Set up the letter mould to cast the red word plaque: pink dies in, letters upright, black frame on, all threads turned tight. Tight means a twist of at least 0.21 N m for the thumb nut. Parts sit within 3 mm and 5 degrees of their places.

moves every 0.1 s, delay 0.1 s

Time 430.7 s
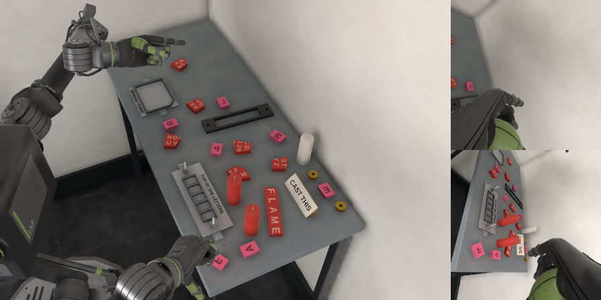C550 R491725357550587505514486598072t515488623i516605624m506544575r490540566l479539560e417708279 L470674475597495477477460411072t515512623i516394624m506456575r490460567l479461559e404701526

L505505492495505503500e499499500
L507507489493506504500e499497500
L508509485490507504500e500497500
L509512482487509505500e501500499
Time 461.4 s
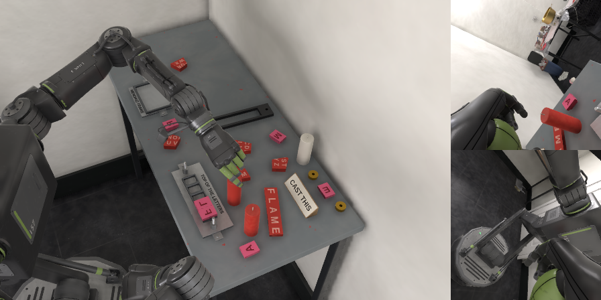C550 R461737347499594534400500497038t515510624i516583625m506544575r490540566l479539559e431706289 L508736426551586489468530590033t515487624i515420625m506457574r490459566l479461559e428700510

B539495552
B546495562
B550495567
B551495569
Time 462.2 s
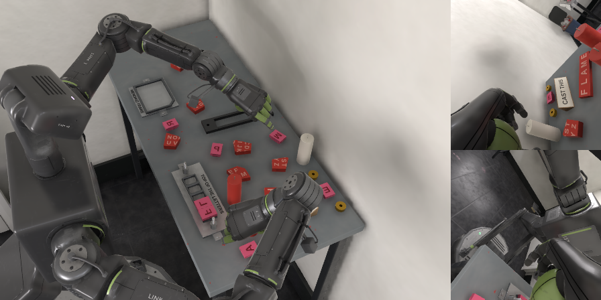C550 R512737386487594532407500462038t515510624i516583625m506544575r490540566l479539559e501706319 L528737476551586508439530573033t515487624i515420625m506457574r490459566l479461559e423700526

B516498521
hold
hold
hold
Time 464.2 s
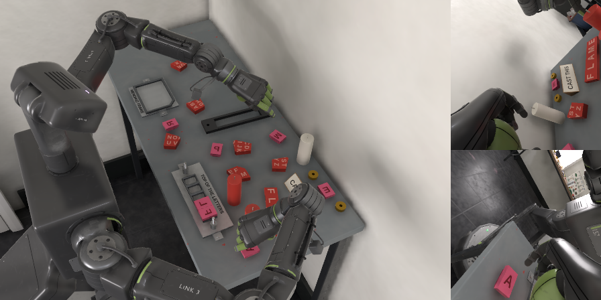C550 R517766394485594531410500457038t515510624i516583625m506544575r490540566l479539559e514718327 L529737484550586510435530570033t515487624i515420625m506457574r490459566l479461559e422699529

hold
hold
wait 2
R499504501
R499510502500499501500
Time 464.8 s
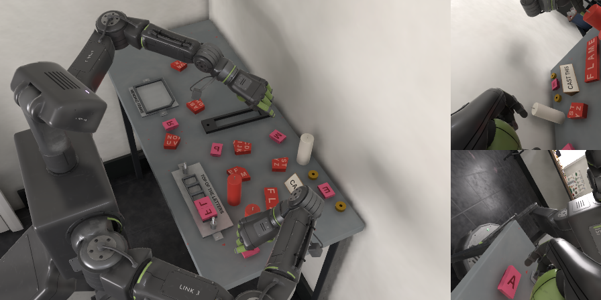C550 R517767394486594531410500457038t515510624i516583625m506544575r490540566l479539559e514718327 L529737484550586510435530570033t515487624i515420625m506457574r490459566l479461559e422700529

R499513501
R500512500
R500508500
R499505500
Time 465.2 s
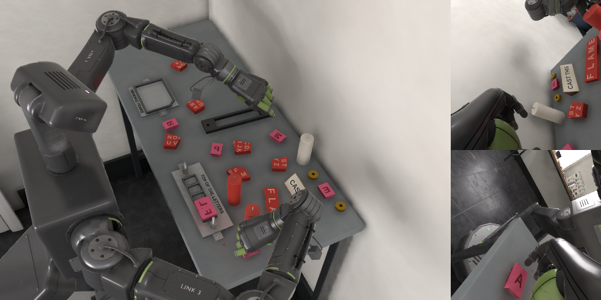C550 R517772394484594531410499456038t515510624i516583625m506544575r490540566l479539559e514721328 L529737484550586510435530570033t515487624i515420625m506457574r490459566l479461559e422700529

hold
hold
Rt500506500i500494500
Rt500512500i500488500
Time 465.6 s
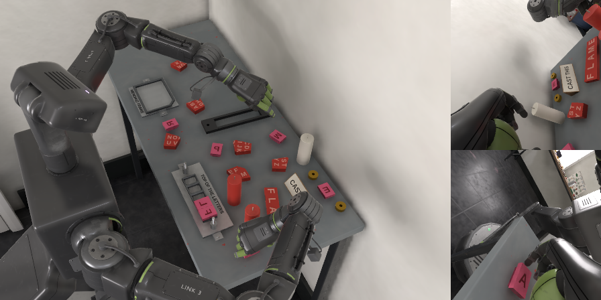C550 R517773394484594531410499456038t515510624i516583625m506544575r490540566l479539559e514721328 L529737484550586510435530570033t515487624i515420625m506457574r490459566l479461559e422700529

Rt500512500i500488500
Rt500510500i500490500
Rt500501500i500497500m500500499
Rt501510498i501488498m500500497r500500498l500500499
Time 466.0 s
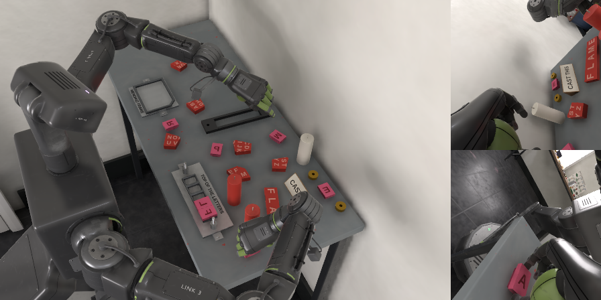C550 R517773394484594531410499456026t515518625i515574626m506544574r490540566l479539559e514721328 L529737484550586510435530570033t515487624i515420625m506457574r490459566l479461559e422700529

Rt501519496i502480495r500500497l500500497
Rt502522495i503478494m500500497l501500497
Rt502524494i503475493m500500497r500500497
R499498500m500500497r500500497l501501498
R499496500t502524494i502476493m500500497l500500498
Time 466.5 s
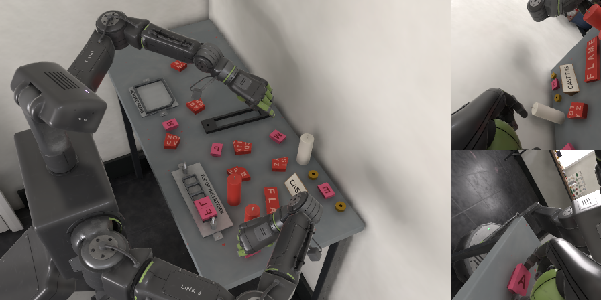C550 R517773394484594531410499456024t515519624i516572625m506544570r490540562l479540556e514721328 L529737484550586510435530570033t515487624i515420625m506457574r490459566l479461559e422700529

R499493500m500500497r500500497l500500498e500493499
R499492499m500500497l500500498e500493499
R499494499m500500497r500501497l500501498
hold
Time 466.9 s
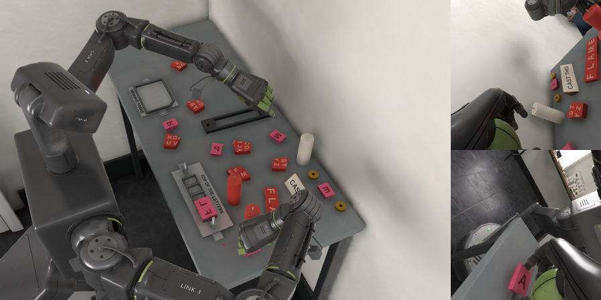C550 R517771394484594531410500456024t515519624i515572625m506544566r490540559l479540553e515719328 L529737484550586510435530570033t515487624i515420625m506457574r490459566l479461559e422700529

Rm500500497l500501498
hold
R499498500t501524494m500501498r500501499l500501499
R499488500
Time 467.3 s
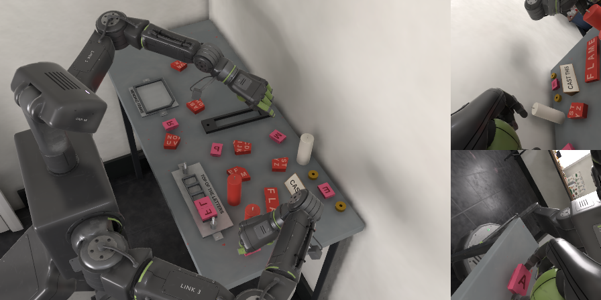C550 R517771394484594531410499456024t515519624i515572625m506544563r490541557l478541551e515719328 L529737484550586510435530570033t515487624i515420625m506457574r490459566l479461559e422700529

R499476500
R499464499r499501499
R499455500
R499449500e500479502
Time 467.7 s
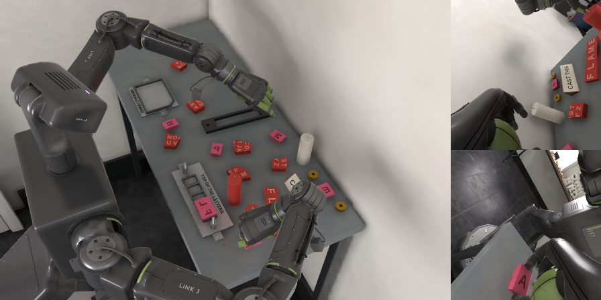C550 R517756394484594531410500456024t515519624i515572625m506545562r490542556l478542551e515714328 L529737484550586510435530570033t515487624i515420625m506457574r490459566l479461559e422700529

R499448501499501499500e500477504
R499455504496505497500e501479508
R499466508493510495500e500480508
R499475511492513493500
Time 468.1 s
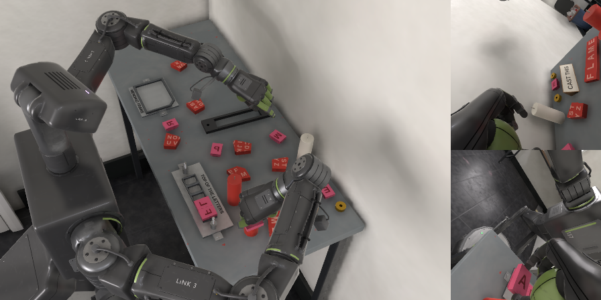C550 R518738396491596526407501463024t515519624i515572625m506545562r490542556l478542551e515705330 L529737484550586510435530570033t515487624i515420625m506457574r490459566l479461559e422700529

R497480514492515492500
R495484516494517493500
R493486517495517493500
R492488517496517493500
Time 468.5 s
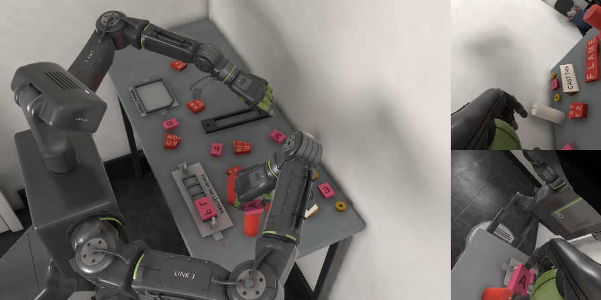C550 R517731401505598518402508483024t515519624i515572625m506545562r490542556l478542551e515700333 L529737484550586510435530570033t515487624i515420625m506457574r490459566l479461559e422700529

R492491518498517493500
R491493518499518493500e497487503
R491495518500518494500e497488502
R490496518502518494500e497491500
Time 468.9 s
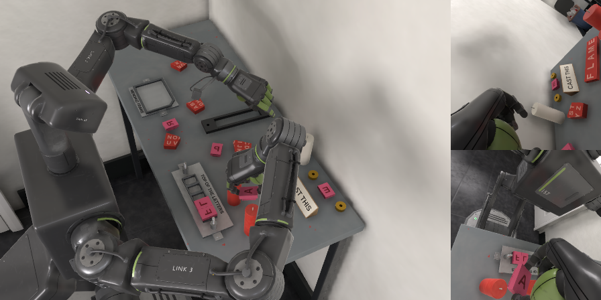C550 R514728409519598510402518509024t515520624i515572625m506545562r490542556l478542551e514694336 L529737484550586510435530570033t515487624i515420625m506457574r490459566l479461559e422700529

R490497517503518495500e497492498
R491497516504518496500
R491498516505518496500
R490500515506518496500
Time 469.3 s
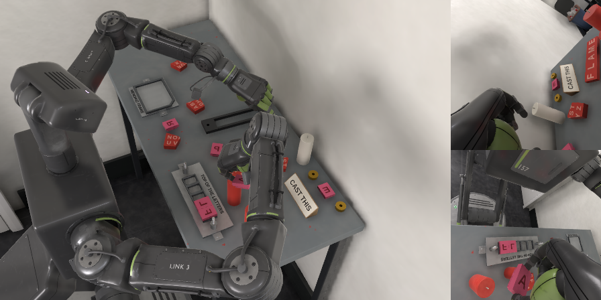C550 R511727417529595508410524536024t515520624i515572625m506545562r490542556l478542551e513690336 L529737484550586510435530570033t515487624i515420625m506457574r490459566l479461559e422700529

R490500515507518497500
R491500514507518498500
R491500513507518498500
R490501513508517498500e495492495
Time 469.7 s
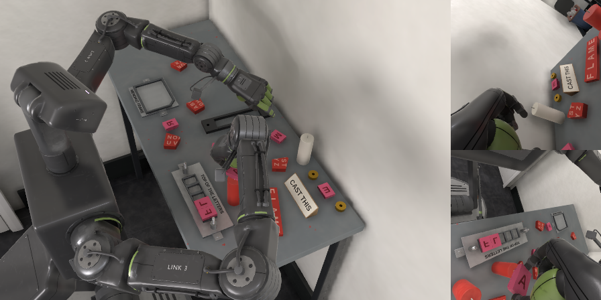C550 R507728424536593508427523564024t515520624i515572625m506545562r490542556l478542551e511688334 L529737484550586510435530570033t515487624i515420625m506457574r490459566l479461559e422700529

R490501513508517499500
R490501512508517500500
R490502511509517500500
R491503511509517501500
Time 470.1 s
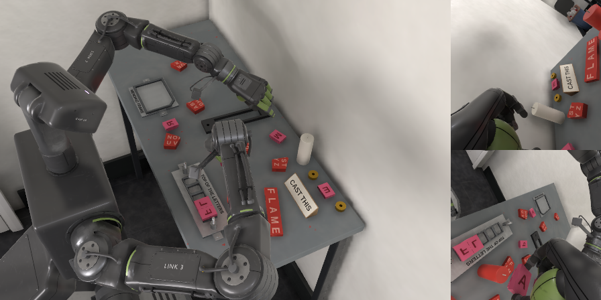C550 R503728429538592509443516581024t515520624i515572625m506545562r490542556l478542551e510685333 L529737484550586510435530570033t515487624i515420625m506457574r490459566l479461559e422700529

R491503510509518502500
R490504510508518502500
R490505510508517502500
R490506509508517502500e497489507
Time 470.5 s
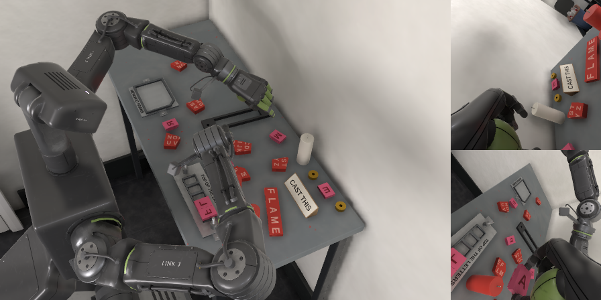C550 R499731435539592510469503595024t515520624i515572625m506545562r490542556l478542551e508681334 L529737484550586510435530570033t515487624i515420625m506457574r490459566l479461559e422700529

R490506508508518503500e498490510
R491506508508518504500e500493513
R491508508507518504500
R491509506507518504500t500524494r500501500
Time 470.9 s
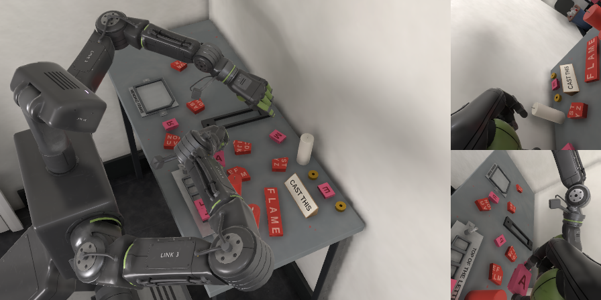C550 R496734438537592510492492599024t515520624i515572625m506545562r490542556l478542551e508678338 L529737484550586510435530570033t515487624i515420625m506457574r490459566l479461559e422700529

R491510505506518504500
R491510505505518504500
R491511505504518504500
R492512503503519504500
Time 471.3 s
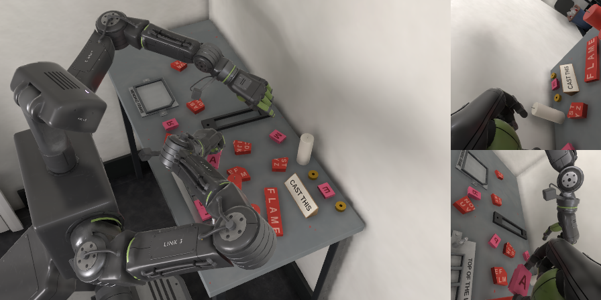C550 R492739440534594508519485597024t513520624i515572625m506545562r490543556l478542551e509678347 L529737484550586510435530570033t515487624i515420625m506457574r490459566l479461559e422700529

R492513502503519505500e498497531
R492514501502519505500
R493514500501519504500
R493515499499519503500
